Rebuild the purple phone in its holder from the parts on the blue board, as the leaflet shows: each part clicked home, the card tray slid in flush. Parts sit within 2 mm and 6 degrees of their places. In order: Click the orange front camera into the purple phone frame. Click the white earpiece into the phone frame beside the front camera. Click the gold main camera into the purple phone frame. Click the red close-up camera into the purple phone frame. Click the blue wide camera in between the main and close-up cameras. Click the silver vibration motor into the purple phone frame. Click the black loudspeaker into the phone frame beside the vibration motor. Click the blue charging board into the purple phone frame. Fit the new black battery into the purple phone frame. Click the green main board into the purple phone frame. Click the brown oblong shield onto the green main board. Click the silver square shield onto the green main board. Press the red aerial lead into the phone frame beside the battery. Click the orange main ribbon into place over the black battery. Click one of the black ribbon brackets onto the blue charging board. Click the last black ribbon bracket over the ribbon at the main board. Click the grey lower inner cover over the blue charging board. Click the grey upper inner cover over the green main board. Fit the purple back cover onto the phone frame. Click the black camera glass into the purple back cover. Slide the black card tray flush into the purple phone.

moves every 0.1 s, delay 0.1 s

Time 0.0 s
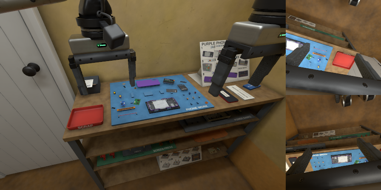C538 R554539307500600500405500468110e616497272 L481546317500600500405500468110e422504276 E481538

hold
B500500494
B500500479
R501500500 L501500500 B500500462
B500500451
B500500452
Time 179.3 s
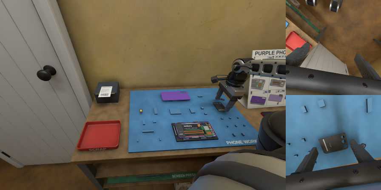C540 R605610365500600500498500600079e612529298 L434545261500600500418500443110e386508211 E465539

R500505501500498500500
R501510501500495500500
R500510501
R500507500
R500504500
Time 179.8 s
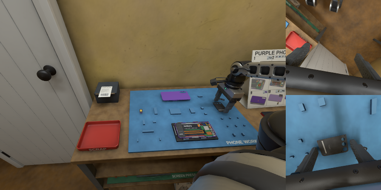C540 R605614365500600500494500600079e611529299 L434545261500600500418500443110e386508211 E465539

R500503500
R500502500
hold
hold
R500500500500500500487
hold
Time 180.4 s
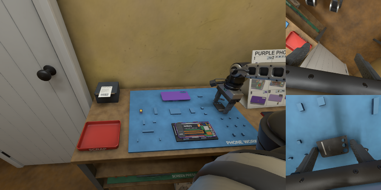C540 R605615365500600500494500600071e611529300 L434545261500600500418500443110e386508211 E465539

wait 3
R500500500500500500496
hold
hold
R500495500
R499490499
R496487496
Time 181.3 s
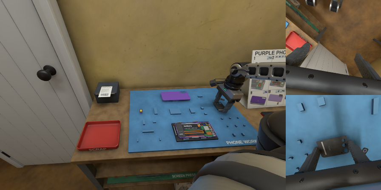C540 R605612365500600500494500600068e612529299 L434545261500600500418500443110e386508211 E465539

R492487491
R485488483
R478490476
R473492470
R470495467e507495481
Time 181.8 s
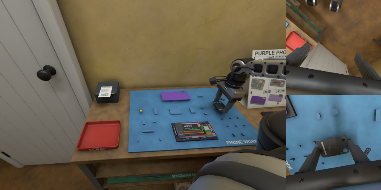C540 R597607356501600501494500600068e615524290 L434545261500600500418500443110e386508211 E465539

R469498466
R469499466500501501500
R469501466
R470503468
R475505472
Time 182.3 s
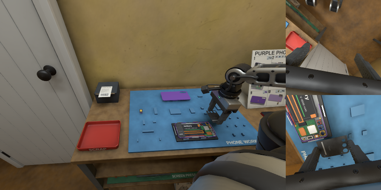C540 R579606337500600501495499600068e617521283 L434545261500600500418500443110e386508211 E465539

R480506478e500501499
R487506486
R493506493
hold
hold
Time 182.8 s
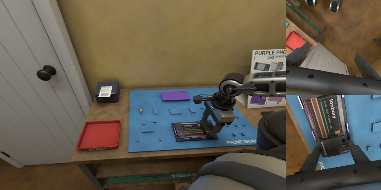C540 R572609329500600500495500600068e617521283 L434545261500600500418500443110e386508211 E465539

hold
R501503500500501500500
R501506500
R500505500
R500503500
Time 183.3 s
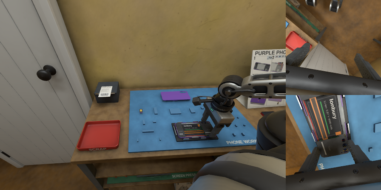C540 R572611329500600500496500600068e617521284 L434545261500600500418500443110e386508211 E465539

hold
R500501500500500500510
R500500500500500500506
hold
hold
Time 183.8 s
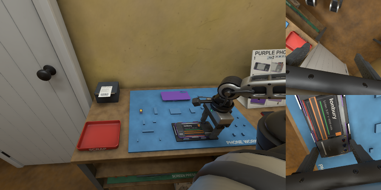C540 R572611329500600500496500600074e617521284 L434545261500600500418500443110e386508211 E465539

hold
R500497500
R500495500
R500496500
hold
hold
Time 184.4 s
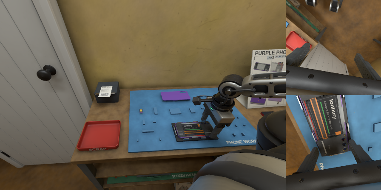C540 R572609329500600500496500600074e617521283 L434545261500600500418500443110e386508211 E465539

R500500500500500500460
R500500500500500500460
R500500500500500500460
hold
hold
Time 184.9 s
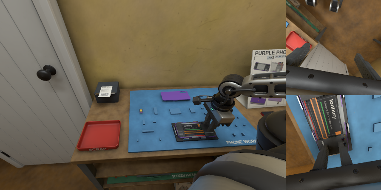C540 R572609329500600500496500600026e617521283 L434545261500600500418500443110e386508211 E465539

R500502500
R500505500
R501506500
R501506500
R501508499
R501509499
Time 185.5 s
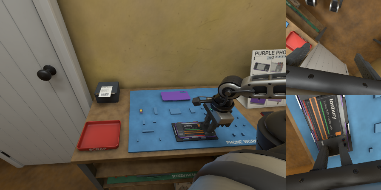C540 R572611329500600501496499600026e617521284 L434545261500600500418500443110e386508211 E465539

R502509499
hold
hold
R502503499
R501496500
R498492506
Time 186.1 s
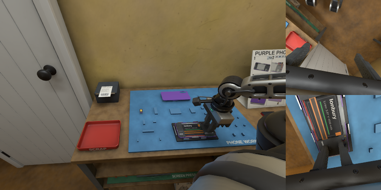C540 R572610329500600500496500600026e617521284 L434545261500600500418500443110e386508210 E465540

R494489515
R490491527
R486493535500500500540
R484495540500500500540
R483497543500499500540
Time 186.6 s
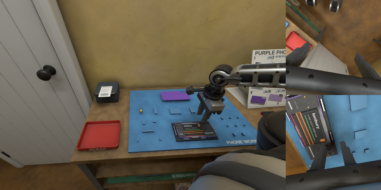C540 R566606344500600500496500600064e613526295 L434545261500600500418500443110e386508211 E465539

R483498544500499500522
R483499543
R483501543
R483502543
R483503543e472511530
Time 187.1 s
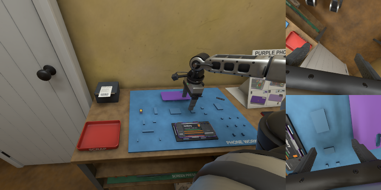C540 R556606371500600499495501600086e601535314 L434545261500600500418500443110e386508211 E465539

R484504542501499499500
R486505536
R490507527
R494507517
R497506509
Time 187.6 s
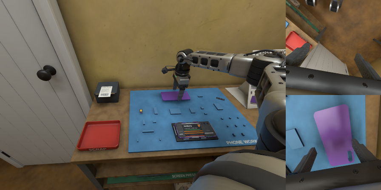C540 R550609385500600500494500600086e587540325 L434545261500600500418500443110e386508211 E465539

R499504504
hold
hold
hold
R501503500
R501505501
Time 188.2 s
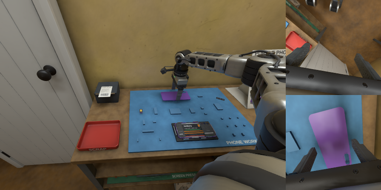C540 R550611386501600500494500600086e586540326 L434545261500600500418500443110e386508211 E465539

R500506501
R500506500
R500505500
R500503500
hold
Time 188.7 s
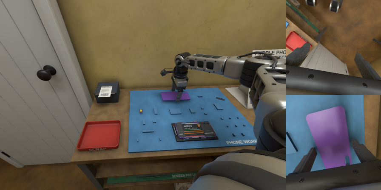C540 R550613387500600500494500600086e585541326 L434545261500600500418500443110e386508211 E465539

hold
R500500500500500501485
hold
hold
hold
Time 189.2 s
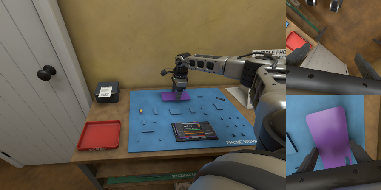C540 R550613387500600500494500600076e585541326 L434545261500600500418500443110e386508211 E465539

hold
R500500500500500500494
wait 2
R500497500
R500493500
R501490496
R502490489
R503490479
R505491470
